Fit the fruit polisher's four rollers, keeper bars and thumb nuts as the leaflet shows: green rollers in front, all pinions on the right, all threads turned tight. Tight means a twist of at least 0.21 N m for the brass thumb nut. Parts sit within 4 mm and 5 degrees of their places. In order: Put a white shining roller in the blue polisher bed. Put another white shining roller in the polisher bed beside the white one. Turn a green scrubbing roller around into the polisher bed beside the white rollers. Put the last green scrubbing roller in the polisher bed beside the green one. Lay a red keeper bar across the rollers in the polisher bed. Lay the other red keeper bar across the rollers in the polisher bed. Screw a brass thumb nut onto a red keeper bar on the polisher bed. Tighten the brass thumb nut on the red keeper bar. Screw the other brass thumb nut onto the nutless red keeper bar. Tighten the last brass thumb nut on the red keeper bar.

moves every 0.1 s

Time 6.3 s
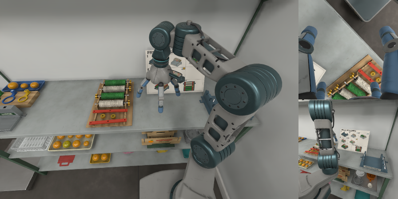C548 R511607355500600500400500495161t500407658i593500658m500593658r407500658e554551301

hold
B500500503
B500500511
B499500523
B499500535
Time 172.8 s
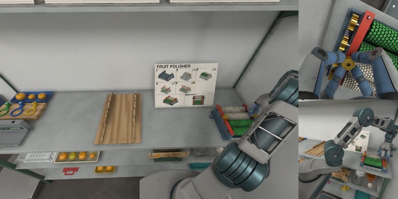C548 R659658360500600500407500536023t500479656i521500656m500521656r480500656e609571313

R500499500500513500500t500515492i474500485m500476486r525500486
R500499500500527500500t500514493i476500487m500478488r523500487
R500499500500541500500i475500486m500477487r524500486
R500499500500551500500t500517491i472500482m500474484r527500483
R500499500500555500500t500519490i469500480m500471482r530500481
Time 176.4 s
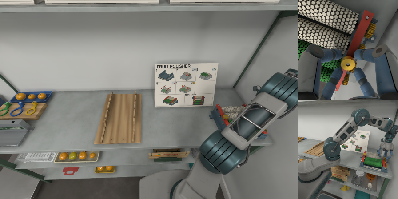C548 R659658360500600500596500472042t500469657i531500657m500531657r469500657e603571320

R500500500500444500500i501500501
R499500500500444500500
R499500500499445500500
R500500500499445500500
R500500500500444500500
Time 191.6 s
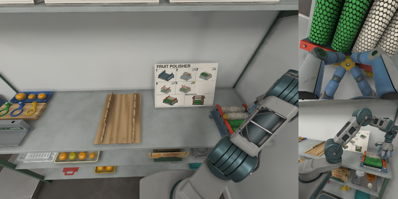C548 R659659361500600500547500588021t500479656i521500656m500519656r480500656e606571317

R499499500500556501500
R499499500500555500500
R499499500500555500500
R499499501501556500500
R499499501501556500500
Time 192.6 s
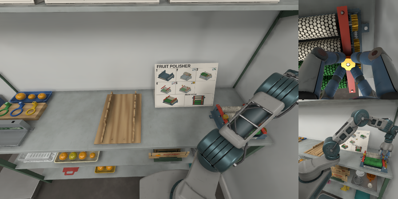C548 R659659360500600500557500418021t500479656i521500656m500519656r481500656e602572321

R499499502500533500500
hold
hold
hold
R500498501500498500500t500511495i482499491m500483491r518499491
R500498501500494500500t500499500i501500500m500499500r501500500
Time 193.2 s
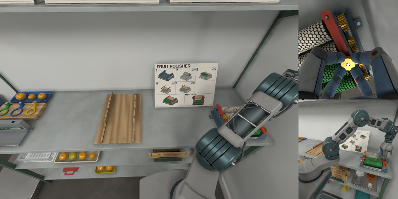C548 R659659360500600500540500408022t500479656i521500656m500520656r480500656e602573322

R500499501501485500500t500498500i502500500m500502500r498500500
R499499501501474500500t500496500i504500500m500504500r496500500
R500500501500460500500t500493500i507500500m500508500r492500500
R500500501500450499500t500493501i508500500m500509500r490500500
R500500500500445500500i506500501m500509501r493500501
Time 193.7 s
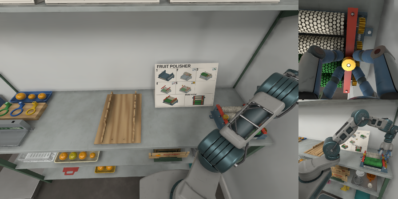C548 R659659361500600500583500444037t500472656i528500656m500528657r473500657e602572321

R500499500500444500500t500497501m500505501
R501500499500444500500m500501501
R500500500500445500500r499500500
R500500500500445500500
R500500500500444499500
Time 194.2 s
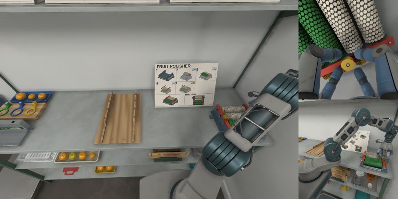C548 R659658361500600501591500542044t500469657i531500657m500532658r469500657e604571319

R500500500500444499500
R499500500499445500500e506499494
R500500500499445500500
R501500499500445500500
R500500500500444500500
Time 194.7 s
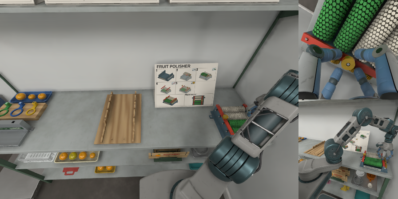C548 R659659361500600500511500599044t500469657i531500657m500532658r468500657e607571316

R499500500500444500500
R500500500500445500500
R500499500500445499500
R500499500500444499500
R500500500500448500500
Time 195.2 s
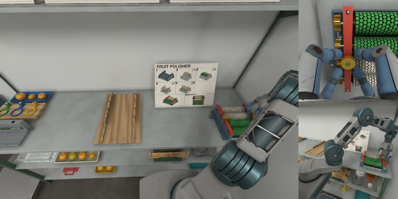C548 R659658361500600500421500561044t500469657i531500657m500532658r468500657e609571314

R500500500500467500500
hold
hold
hold
Rt500505500i495500500m500494500r506500500
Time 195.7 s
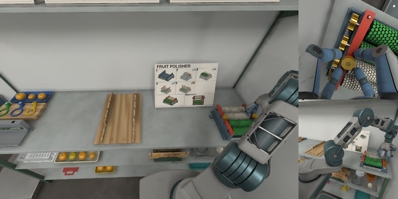C548 R659658361500600501406500535044t500469657i531500657m500531658r468500657e609571313

Rt500511500i488500500m500488500r512500500
Ri489500500
Rt500506498i490500496m500489496r510500496
Rt500512493i480500489m500479488r520500489
Rt500514492i478500487m500478487r521500488
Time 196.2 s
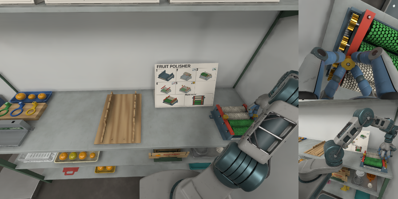C548 R659659360500600500407500536023t500478656i521500656m500520656r480500656e609571313

R500499500500502500500t500512494i480500490m500481490r518500491
R500499500500513500500t500514493i477500487m500478487r521500488
R500499500500527500500t500515492i476500486m500477486r522500487
R500499500500541500500t500516492i474500485m500475485r524500486
R500499500500551500500t500519490i470500482m500471482r528500483
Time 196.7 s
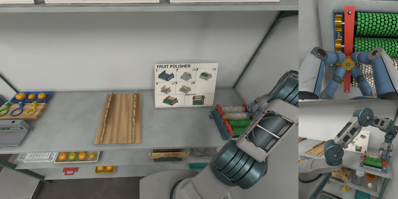C548 R659659361500600500432500573022t500479656i521500656m500520656r480500656e608571314

R499499500500555500500t500521488i467500479m500468479r531500480
R499499500500556500500t500522487i466500477m500467477r532500478
R499499500500556500500
R499499500500556500500
R499499500500555501500
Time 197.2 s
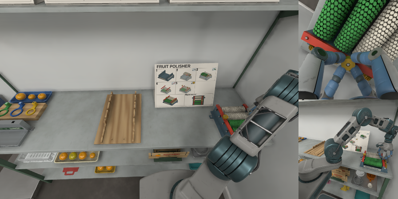C548 R659659360500600500528500596021t500479655i521500656m500519656r480500655e606571317

R499499500501555501500
R499499500500556500500
R499499500500556500500
R499499500500556500500
R499499501500555500500
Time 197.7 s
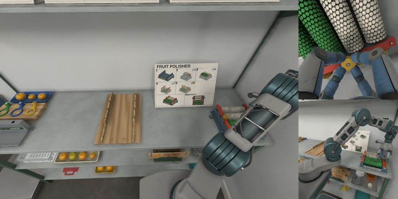C548 R659659360500600500597500525021t500479655i521500656m500520656r480500655e604571319

R499499501500555501500
R499499501501556500500
R499499501501556500500
R499499501500556500500
R499499501500556500500
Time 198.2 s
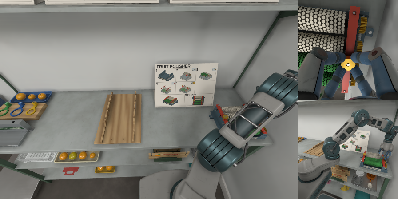C548 R659659360500600500573500432022t500479655i521500656m500520656r480500655e602572321

R499499501500553500500
R499499501501535500500
hold
R499499501500505500500
hold
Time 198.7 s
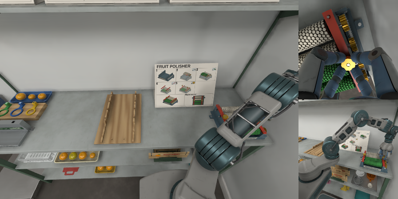C548 R659659360500600500542500409022t500479655i521500656m500521656r480500656e601573322

hold
Rt500516492i473499484m500473484r526499485
Rt500506498i490500496m500490496r509500496
Rt500499500i501500500m500501500r499500500
Rt500497500i503500500m500503500r497500500
Rt500495499i505500499m500504499r496500499
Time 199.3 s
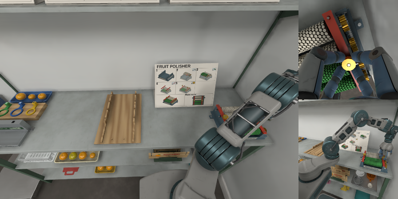C548 R659659361500600500541500409029t500477656i524500657m500525657r477500656e601573322

R500500500t500491501i508500500m500507499r493500500
Rt500493502i508500501m500508500r492500501
Ri505500501m500506501
Rt500498501m500502501r497500501
hold
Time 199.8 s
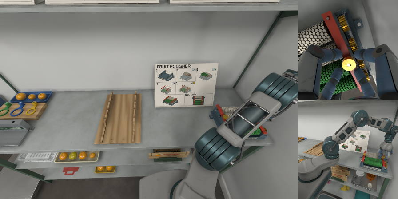C548 R659659361500600500540500408044t500469657i531500657m500532657r469500657e601573322

hold
R500497500
R500492500
R499484500
R496477500
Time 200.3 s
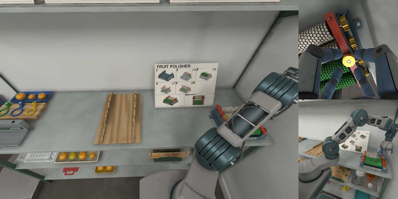C548 R659654361500600500540500408044t500469657i531500657m500531657r469500657e601572322

R487471501500498500500e489485493
R477467502500497500500
R463466503500495500500
R451468505500493500500
R441473506499492500500
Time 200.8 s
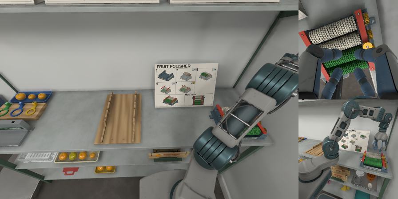C548 R641637362501600501547500412044t500469657i531500657m500531657r469500657e587561318

R438479505499492501500
R435486506499491501500
R433492506500491501500
R431497507500491501500
R430499506499491501500
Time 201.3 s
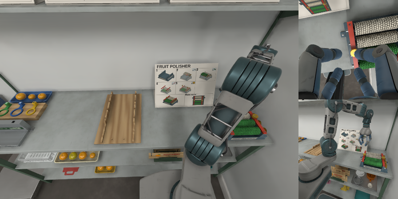C548 R606632366501600501561500421044t500469657i531500657m500531657r469500657e562553312

R431500507499490501500
R431500507500490500500
R431500506500491500500
R432500506499491501500
R439500506499492501500
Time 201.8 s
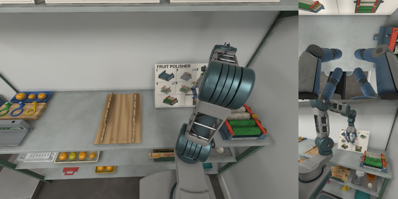C548 R569632369501600500574500432044t500469657i531500657m500531657r469500657e543551305

R449500505500493501500
R463500503500495501500
R476500502500496501500
R489500502
hold
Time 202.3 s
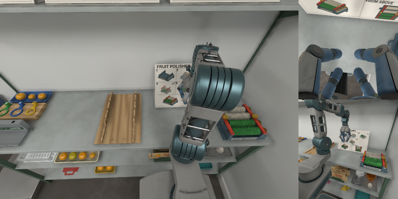C548 R555632371500600501578500438044t500469657i531500657m500531657r469500657e536551303

hold
hold
hold
hold
hold
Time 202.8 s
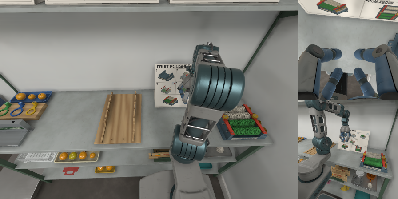C548 R555632371500600501578500438044t500469657i531500657m500531657r469500657e536551303

hold
hold
hold
hold
hold
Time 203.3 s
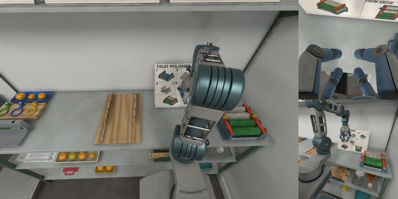C548 R555632371500600501578500438044t500469657i531500657m500531657r469500657e536551303

done
